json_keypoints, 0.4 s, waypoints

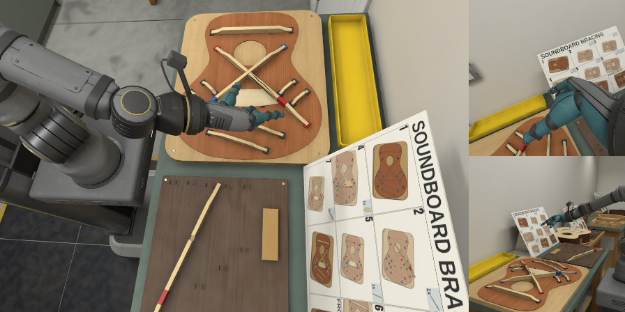R 489 41 204, 48 73 -49, 81 -59 -8, 60, tips 13 -10 103, 13 87 104, 5 37 62. Base. Camera 506 -247 641, -11 38 -92, 99 6 -10
{"arm": {"points": [431.4, -46.1, 262.7, 456.9, 64.5, 206.8, 521.3, 17.7, 200.7], "thumb": [12.7, -10.5, 103.3], "index": [12.7, 87.3, 104.4], "middle": [4.8, 36.7, 62.5]}, "base": [0.0, 0.0, 0.000]}

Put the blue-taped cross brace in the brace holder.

{"arm": {"points": [495.1, 46.2, 193.5, 463.2, 144.2, 120.1, 541.1, 128.9, 109.5], "thumb": [12.6, -10.3, 103.3], "index": [13.2, 89.0, 104.3], "middle": [4.8, 36.7, 62.4]}, "base": [0.1, 0.1, 0.000]}
